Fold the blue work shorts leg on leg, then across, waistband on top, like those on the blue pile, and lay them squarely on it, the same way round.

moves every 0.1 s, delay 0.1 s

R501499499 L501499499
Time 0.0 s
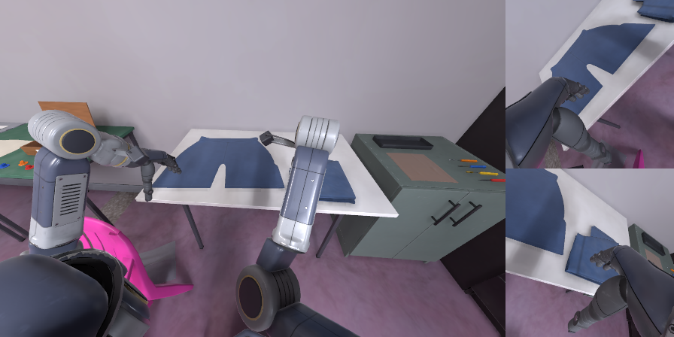C539 R533592349500600500532500595096t515488623i521606624m504606625r487607622l472604602e505594274 L434587339500600500468500405096t515512623i521394624m504394625r487393622l472396602e392599286 E518539

E490505
E465518
E432535
E406549
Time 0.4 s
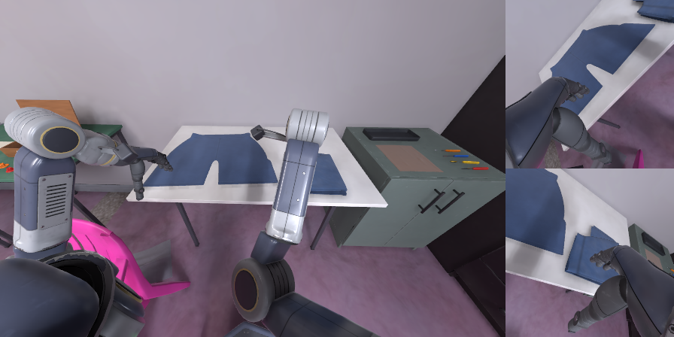C541 R523591352500600500524500597096t515488623i521606624m504606625r487607622l472604602e501593275 L425586334500600500476500403096t515512623i521394624m504394625r487393622l472396602e388598278 E514541

E396554
E406548
E435533
hold
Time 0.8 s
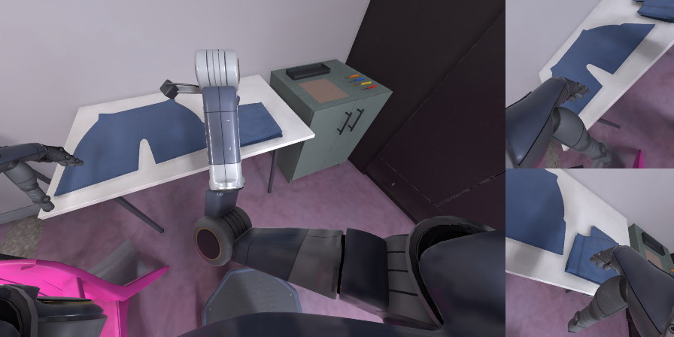C554 R471586353500600500482500598096t515488623i521606624m504606625r487607622l472604602e482589274 L388582297500600500518500402096t515512623i521394624m504394625r487393622l472396602e377594231 E490554

hold
R501500499
hold
hold
hold
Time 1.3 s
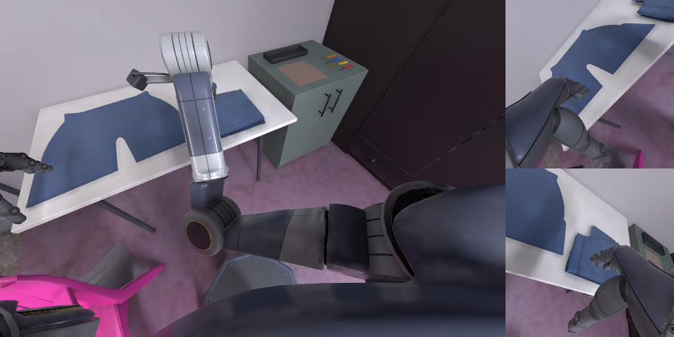C556 R461586351500600500475500597096t515488623i521606624m504606625r487607622l472604602e479588273 L384581289500600500525500403096t515512623i521394624m504394625r487393622l472396602e378593222 E485556

R504500504501498499500t500501500i500499500m500498500r500499500l500499501
R506502510502495498500t500504501i500498501m500499500r500497500l500498501
R507503514503494498500t500502501i500498501m500497500
R507503515503493498500t500502501i500497501m500497500r500497500l500499501
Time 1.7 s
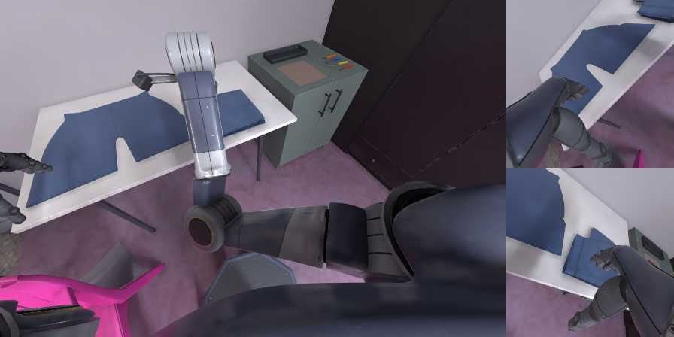C556 R463586355502600502470499595096t515490624i521604625m504605625r488605622l472603603e479589275 L384581289500600500525500403096t515512623i521394624m504394625r487393622l472396602e378593222 E485556

R508504517503492497500m500497500l500499501
R509504518503492496500t500503500i500497500m500497500r500497500
R510504519504492496500t500504501i500501500m500499500l500498501
R510504521504491497500t500509502i500499500m500497500r500497500l500497501
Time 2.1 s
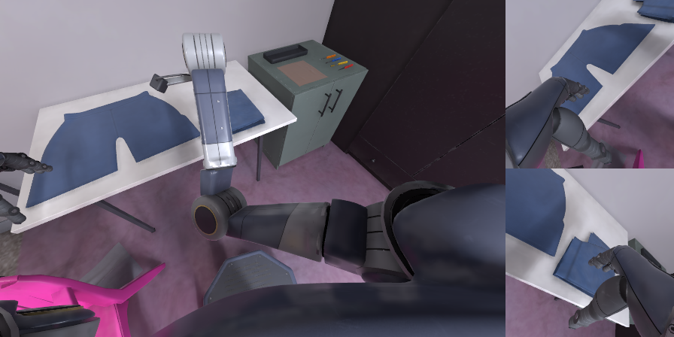C556 R466588363507599507459497591092t515493624i521598627m504601625r488601622l472601604e481589280 L384581289500600500525500403096t515512623i521394624m504394625r487393622l472396602e378593222 E485556

R511505522504490497500t500502500i500502499l500498501
R511505523505489496500t500501500m500496500r500497500
R511506524505489496500t500499499i500504498l500499501
R512506525505489496500t500501499m500497500r500497500l500499500
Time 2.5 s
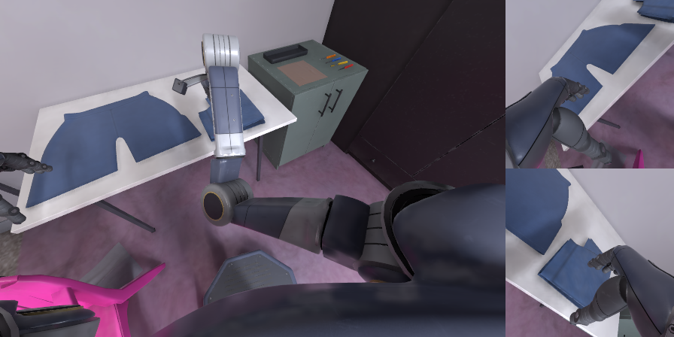C556 R470591373512598515445494583085t515497625i521595627m504598625r488598622l472599605e485590287 L384581289500600500525500403096t515512623i521394624m504394625r487393622l472396602e378593222 E485556

R512506526505488495500m500498500l500498501e508498516
R512506526505488495500t500502500i500502498m500497500r500497500l500497501
R512506526505489496500t500508501i500504499m500497500
R513506526505489496500t500503500i500505498m500497500r500497500l500499501
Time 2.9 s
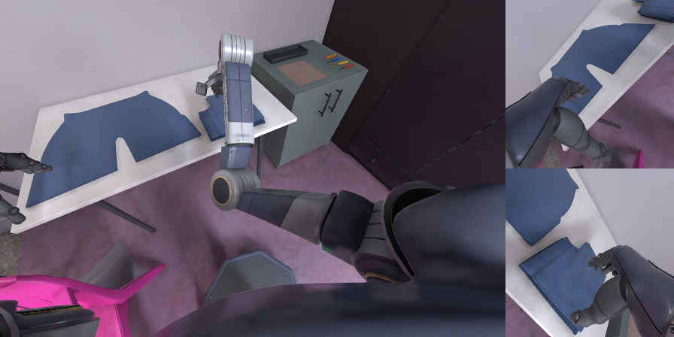C556 R475594386516596524430493571082t515499624i521596627m504595625r488595622l472594607e489590294 L384581288500600500525500403096t515512623i521394624m504394625r487393622l472396602e378593222 E485556

R513506525505488496500i500499499
R512505525505488496500t500500499i500493499m500497500r500497500l499500500
R512505524505489496500t500504500i500499500m500498500l500499500
R512505523505490496500t500513500i500497501m500495500r500497500l500498501
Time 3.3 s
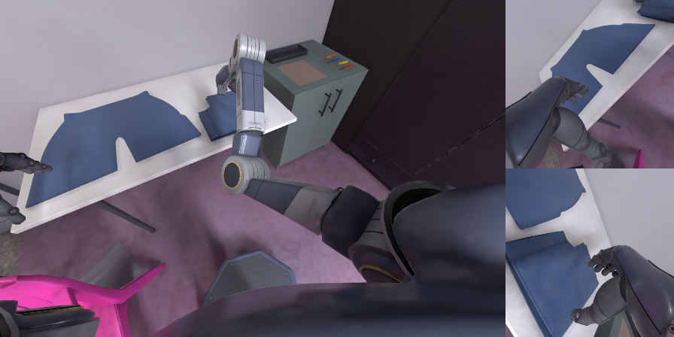C556 R480596398517593534418494557076t515502624i521594625m504592625r488592622l472593608e494589302 L384581288500600500525500403096t515512623i521394624m504394625r487393622l472396602e377593222 E485556

R511505522505490496500t500501500i500495500m500498500
R511505521505490496500t500505500i500494500r500497500l500498501
R511505520504491497500t500496500i501501499m500499500
R510504519504492497500t500499500i501497500m500497500r500497500l500497501
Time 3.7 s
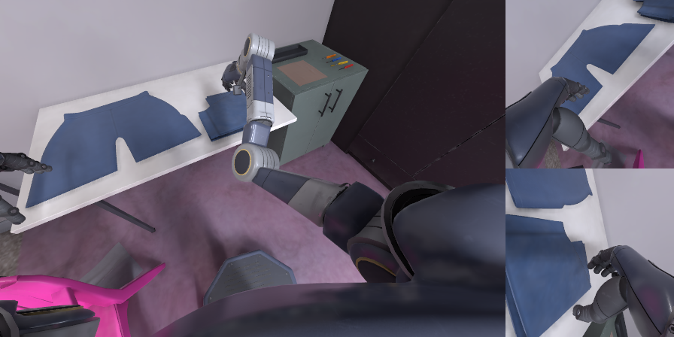C556 R485599408517589542410497544066t515509624i521590626m504589625r488589622l472591609e500587309 L384581288500600500525500403096t515512623i521394624m504394625r487393622l472396602e378593221 E485556

R509504517504492497500t500499500
R508503515503493497500t500502500m500496500r500497500l500497500
R507502513503494498500i500496500
R506502511502495499500t500504500i500499500m500499500
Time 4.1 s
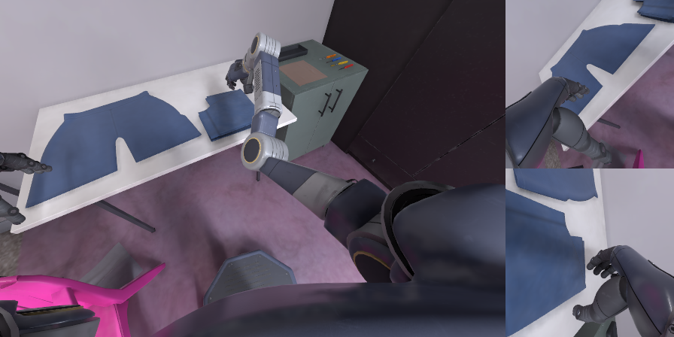C556 R488600416516586548406499533063t515508624i521587626m504585625r488586622l472587609e506584315 L383581288500600500525500403096t515512623i521394624m504394625r487393622l472396602e377593221 E485556

R504502506501497499500t500510500i499496500m500498500
Rt500501500i499500500m500499500
R501499499t500497500i500499500m499500500
Rm500501500
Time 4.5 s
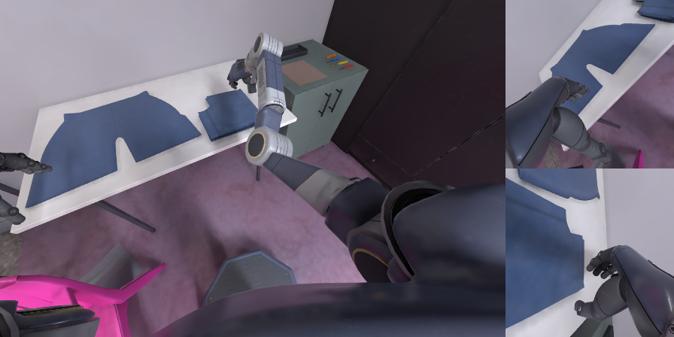C556 R489601419516585550404500529056t515514625i521585626m504584625r488586622l472587609e509582317 L383581288500600500525500403096t515512623i521394624m504394625r487393622l472396602e377593221 E485556

hold
L501501498
L499504496499499499500
L497509493497498498500
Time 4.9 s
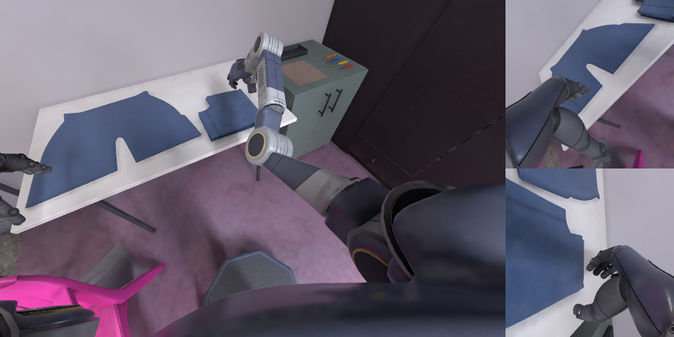C556 R489601419516585550404500529060t515509625i521585626m504584625r488586622l472587609e509582317 L383582288501600500526499403096t515512623i521394624m504394625r487393622l472396602e378593221 E485556

L495514490496497497500e505506488
L494519486495495496500e507507483
L493524482494494495500e510511481
L493528479494494494500e514514479
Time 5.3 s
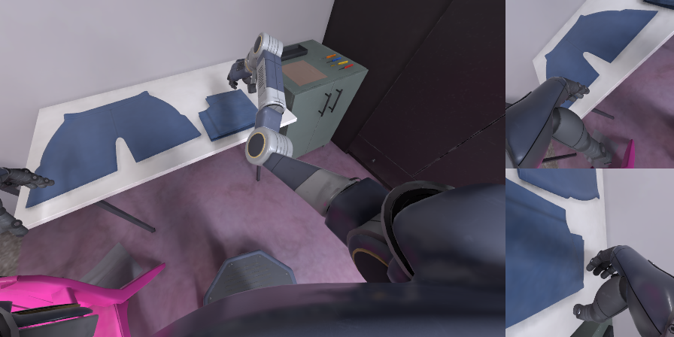C556 R489601419516585550404500529060t515509625i521585626m504585625r488586622l472587609e509582317 L381589283506600493531491405096t515512623i521394624m504394625r487393622l472396602e380596216 E485556

L494532477493494492500e516513477
L497536474492493491500e520515476
L500539471492492490500e524517476
L504541469493492488500e528518476
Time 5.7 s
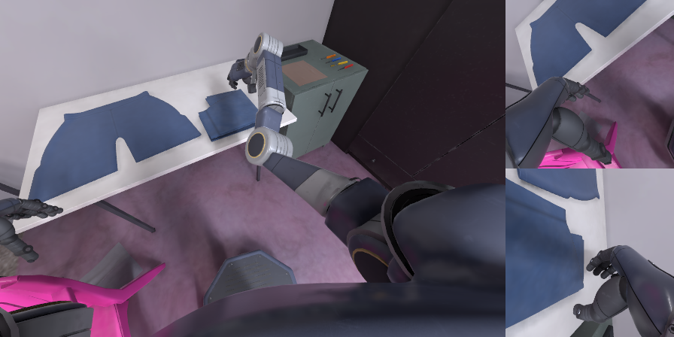C556 R489601419516585550404500529060t515509625i521585626m504585625r488585622l472587609e509583317 L379605272520596483539476411096t515512623i521394624m504394625r487393622l472396602e388603206 E485556

L508542469493492487500e531519477
L514543470494493486500e534519480
Re497498499 L519542473495493485500e538519483
L524541476497493485500e540519487
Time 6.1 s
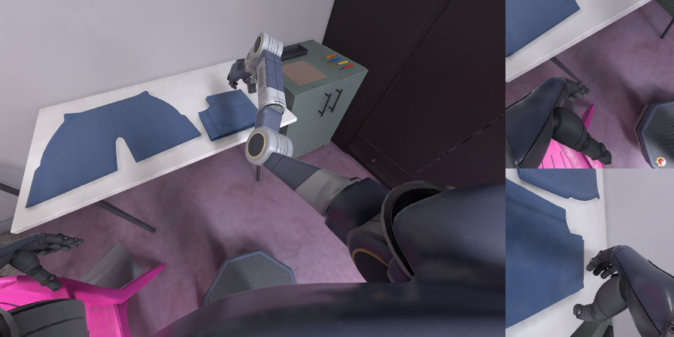C556 R489601419516585550404500529060t515509625i521585626m504585625r488585622l472587609e509582317 L384624258543588478542459419096t515512623i521394624m504394625r487393622l472396602e402611195 E485556

L529539481499494485500e543518491
L532535487500494484500e543518497
L534531494502495485500e542517504
L534527501504496486500e541517509
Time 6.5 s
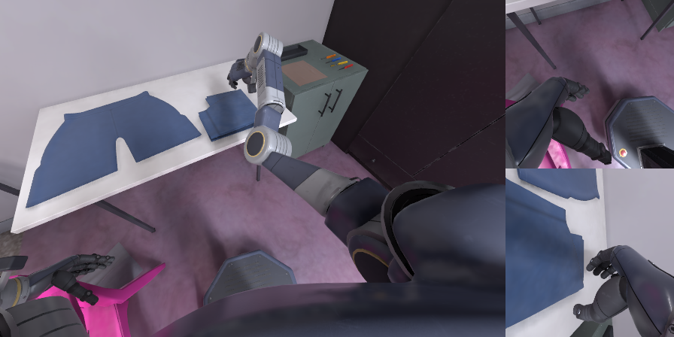C556 R489601419516585550404500529060t515509625i521585626m504585625r488585622l472587609e508582317 L398640252565574482538448423096t515512623i521394624m504394625r487393622l472396602e421620191 E485556

R501500499 L533522508506496487500e538516514
L531517514508496488500e535514518
L527512519509497490500e531513522
L523507524509498492500e526512526
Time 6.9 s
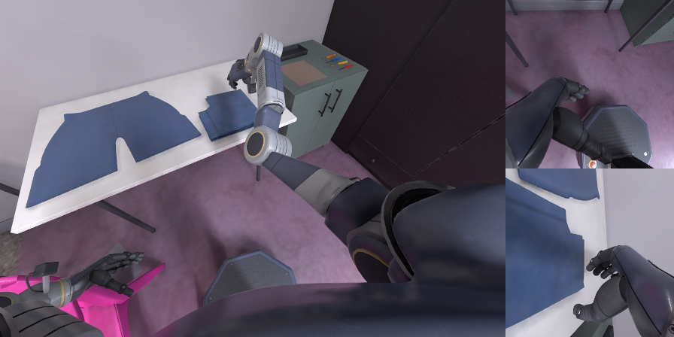C556 R489601419516585550404500529060t515509625i521585626m504585625r488585622l472587609e508582317 L412649257579561494532450420096t515512623i521394624m504394625r487393622l472396602e439627197 E485556

L518503527510498494500e521511529
L512499529511498496500e517509530
L506495529511498498500e512507531
L502492529510498499500e507506531
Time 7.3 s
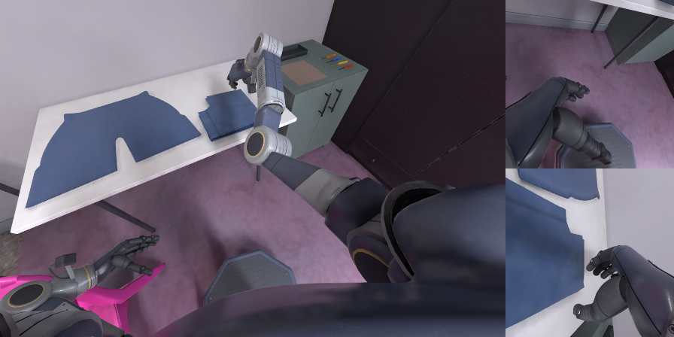C556 R489601419516585550404500529060t515509625i521585626m504585625r488585622l472587609e508582317 L419650269584554505531460414096t515512623i521394624m504394625r487393622l472396602e449632209 E485556

L498490527510499501500e502505529
L494489524509499502500e499504527
L491489522508499503500e496503524
L490488519507499503500
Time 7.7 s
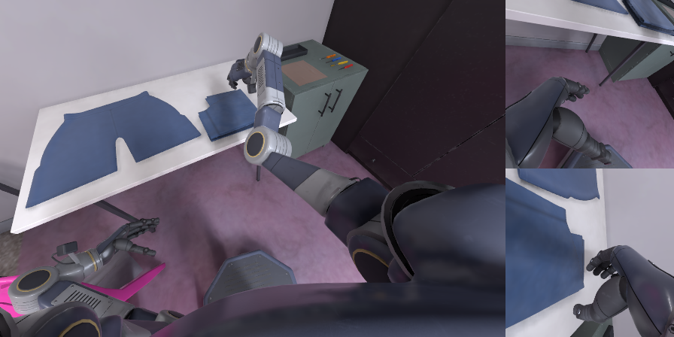C556 R489601419516585550404500529060t515509625i521585626m504585625r488585622l472587609e508582317 L417646282583554514533473409096t515512623i521394624m504394625r487393622l472396602e451634222 E485556

L490488516506499503500
L490490513506499504500
L490491510505499504500e493500511
L492492507503499503500e493500508
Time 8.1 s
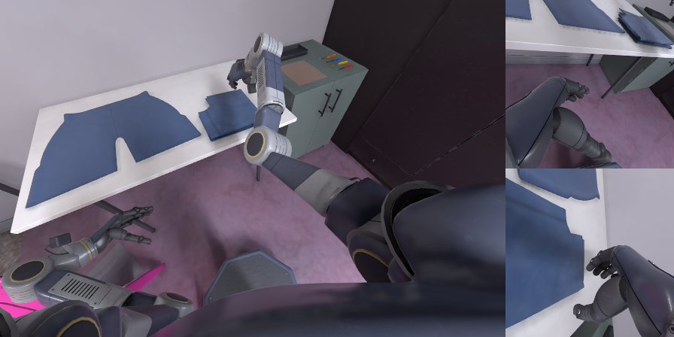C556 R489601419516585550404500529060t515509625i521585626m504585625r488585622l472587609e508582317 L412641289580557520535484408096t515512623i521394624m504394625r487393622l472396602e448635230 E485556

L493494505502499502500e494500507
L496496503502500502500
L498497501
hold
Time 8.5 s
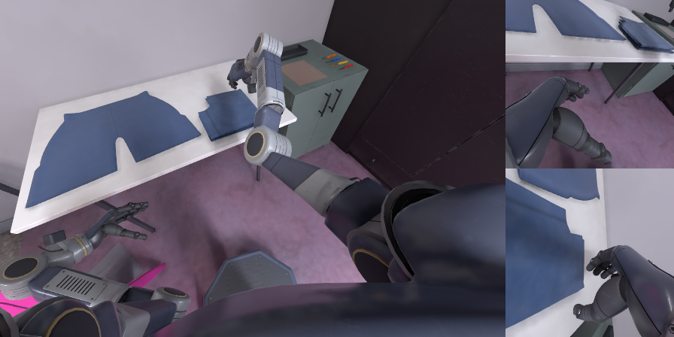C556 R489601419516585550404500529060t515509625i521585626m504585625r488585622l472587609e508582317 L409639291578558523536488408096t515512623i521394624m504394625r487393622l472396602e446635233 E485556

hold
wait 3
L502499499
hold
hold
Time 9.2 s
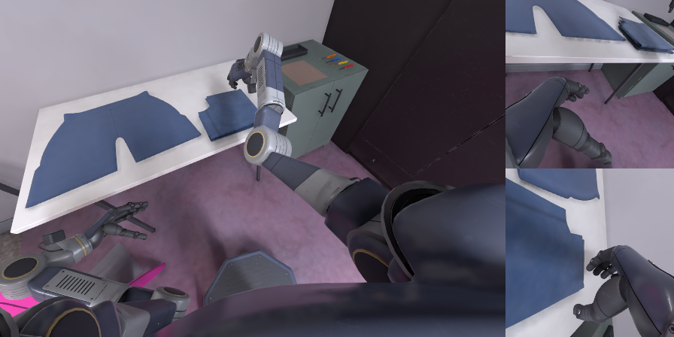C556 R489601419516585550404500529060t515509625i521585626m504585625r488585622l472587609e508582317 L410639291578559523536488408096t515512623i521394624m504394625r487393622l472396602e446635233 E485556

hold
L500499500
L501497503502502500500
L503494508504504501500
L506490513506506503500
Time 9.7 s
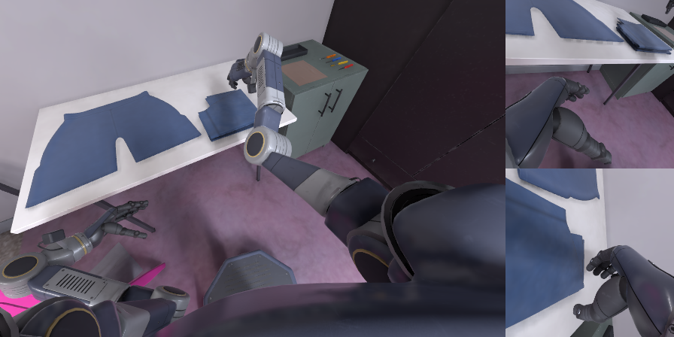C556 R489601419516585550404500529060t515509625i521585626m504585625r488585622l472587609e508582317 L410638292578558522534490407096t515512623i521394624m504394625r487393622l472396602e445635234 E485556

L508486518508508504500
L509482522511510504500e490499510
L511479525513513505500e488498511
L513476527514514507500e487497515
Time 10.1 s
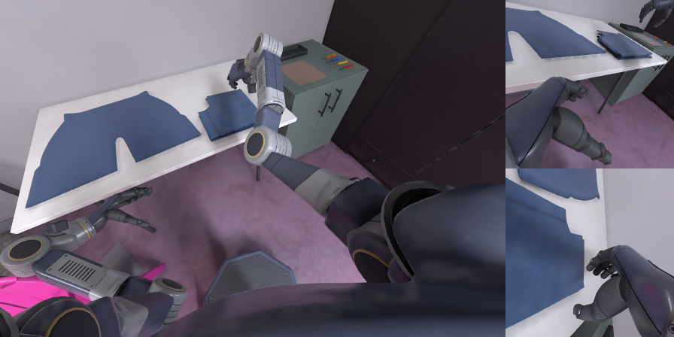C556 R489601419516585550404500529060t515509625i521585626m504585625r488585622l472587609e508582317 L413631301578560520521505402096t515512623i521394624m504394625r487393622l472396602e442634237 E485556

L517472530516516508500e485496518
L520468530518518508500e483495520
L522465529519519508500e481493521
L525464528520521509500e479491522
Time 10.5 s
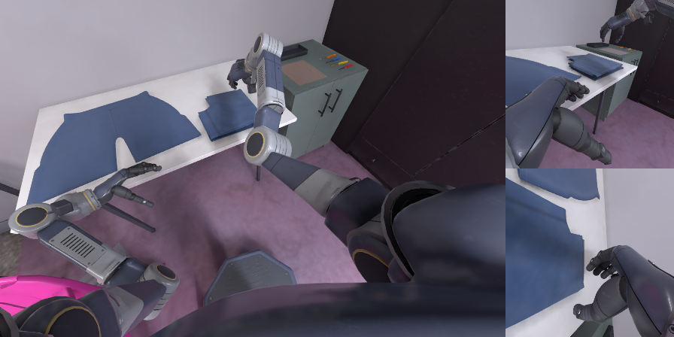C556 R489601419516585550404500529060t515509625i521585626m504585625r488585622l472587609e508582316 L421619314575565515493530405096t515512623i521394624m504394625r487393622l472396602e436633245 E485556

L527463525520522511500e477489522
L529464522520522511500e476487523
L530465519520523511500e475484523
L531467515520524511500e473481523
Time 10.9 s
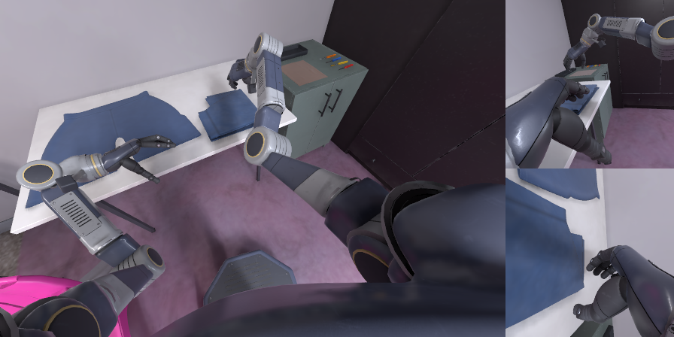C556 R489601418516585550404500529060t515509625i521585626m504585625r488585622l472587609e508582316 L433603325568573511456552427096t515512623i521394624m504394625r487393622l472396602e426628255 E485556

L532471511519524512500e472478522
L531476508517524512500e472476521
L529480505515523512500e472472520
L527485502513522512500e472470518
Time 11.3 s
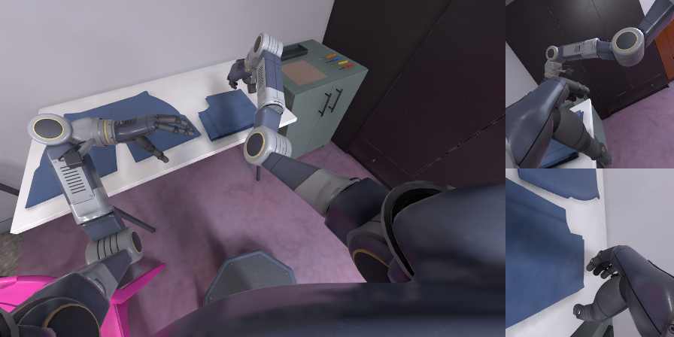C556 R489601418516585550404500529060t515509625i521585626m504585625r488585622l472587609e508582316 L446592330557582508425556465096t515512623i521394624m504394625r487393622l472396602e414618265 E485556

L523490500511522511500e472467516
L518495500509521511500e473464514
L513500499507518511500e475463512
L509504498505516511500e477462510
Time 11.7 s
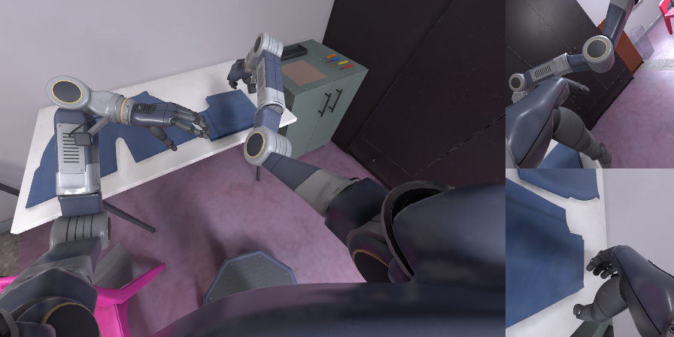C556 R489601418516585550404500529060t515509625i521585626m504585625r488585622l472587609e507582316 L454589330543590505410543501096t515512623i521394624m504394625r487393622l472396602e401604272 E485556

L503506499503514511500e479461508
L498508500502512510500e481459506
L493509500501511510500e483458504
L488509500500508510500e486460502
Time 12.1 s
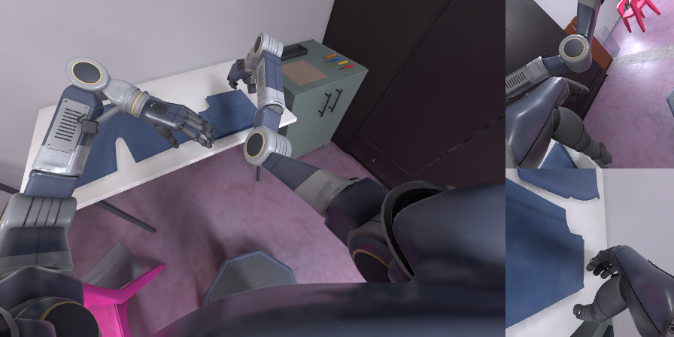C556 R489601418516585550404500529060t515509625i521585626m504585625r488585622l472587609e508582316 L454593330529596502407528522096t515512623i521394624m504394625r487393622l472396602e391586275 E485556

L485509501500506509500e488462499
L482508502500504508500e491464499
L480507502500503507500e493465498
L478506502500502507500e495468497
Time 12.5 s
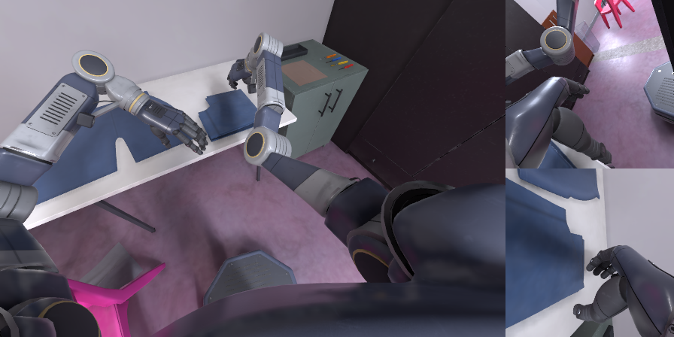C556 R489601418516585550404500529060t515509625i521585626m504585625r488585622l472587609e508582316 L446597331516599499406515531096t515512623i521394624m504394625r487393622l472396602e386569275 E485556

Re501498501 L477504502500500507500e497471497
L479502501500499506500e498472496
L480501501500499505500e500476498
L481500501500499505500e501482499
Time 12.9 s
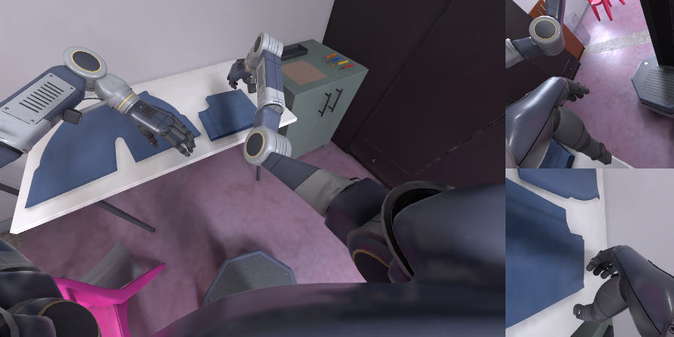C556 R489601418516585550404500529060t515509625i521585626m504585625r488585622l472587609e507582316 L436598332506600499405506531096t515512623i521394624m504394625r487393622l472396602e384555273 E485556

L484500500500499504500e501484498
L487499500501499503500e501487499
L491499500e501491499
L495499499500500502500
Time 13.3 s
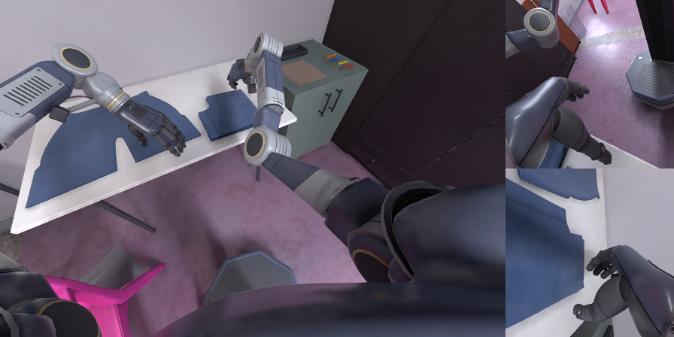C556 R489601418516585550404500529060t515509625i521585626m504585625r488585622l472587609e507582316 L429599333501600500404501529096t515512623i521394624m504394625r487393622l472396602e383548271 E485556

hold
hold
hold
L501499499 B502500502
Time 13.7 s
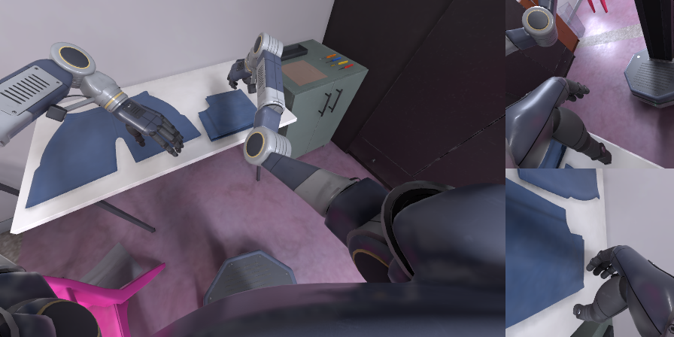C556 R489601418516585550404500529060t515509625i521585626m504585625r488585622l472587609e507582316 L427599333500600500404500529096t515512623i521394624m504394625r487393622l472396602e384546271 E485556

B507500508
B513500517
B519500525
B526501533
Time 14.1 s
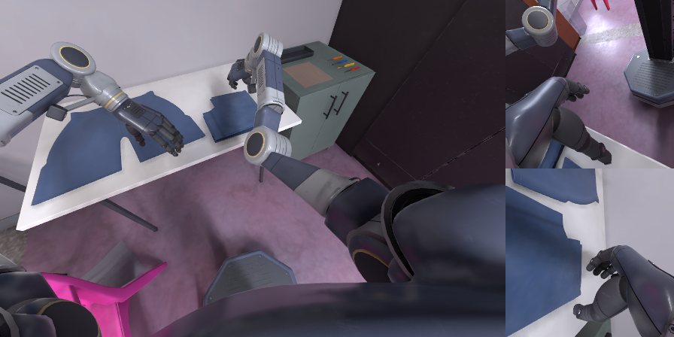C556 R489601419515585550404500529060t515509625i521585626m504585625r488585622l472587609e508582316 L427599333500600500404500530096t515512623i521394624m504394625r487393622l472396602e384546272 E485556

B532501540
B537501546
B541502552
B545502558
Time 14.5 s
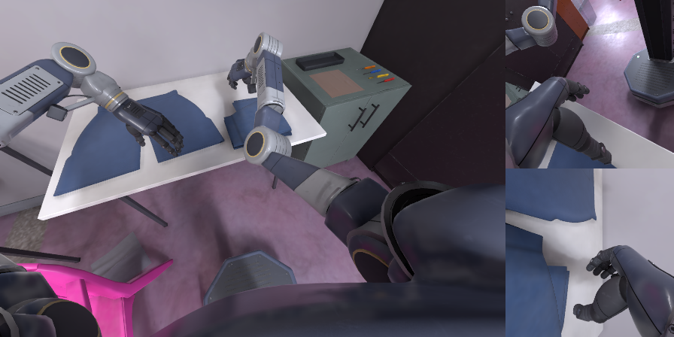C556 R489601419515585550404500529060t515509625i521585626m504585625r488585622l472587609e510582314 L427599333500600500404500530096t515512623i521394624m504394625r487393622l472396602e385546272 E485556

B548502562
B551503565
B553503567
B553503569
